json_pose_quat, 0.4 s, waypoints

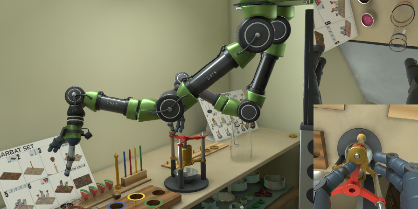R 519 -88 246, 0 0 -100, -12 -99 0, 26, tips 0 -22 144, 12 21 146, -12 21 146. L 726 506 276, 47 14 -87, -80 49 -35, 126, tips 0 75 145, 12 -74 147, -12 -74 147. Base. Camera -213 1584 744, 44 -88 -20, -90 -43 -5
{"right": {"position": [0.519, -0.088, 0.246], "rotation": [0.001, 0.998, -0.061, -0.002], "gripper": 0.026, "thumb": [0.000, -0.022, 0.144], "index": [0.012, 0.021, 0.146], "middle": [-0.012, 0.021, 0.146]}, "left": {"position": [0.726, 0.506, 0.276], "rotation": [0.245, -0.501, 0.827, -0.063], "gripper": 0.126, "thumb": [0.000, 0.075, 0.145], "index": [0.012, -0.074, 0.147], "middle": [-0.012, -0.074, 0.147]}, "base": [0.000, 0.000, 0.000]}

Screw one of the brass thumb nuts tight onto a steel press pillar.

{"right": {"position": [0.551, -0.080, 0.245], "rotation": [0.001, 0.996, 0.090, 0.001], "gripper": 0.036, "thumb": [0.000, -0.028, 0.146], "index": [0.012, 0.025, 0.147], "middle": [-0.012, 0.026, 0.147]}, "left": {"position": [0.729, 0.506, 0.275], "rotation": [0.245, -0.501, 0.828, -0.063]}}
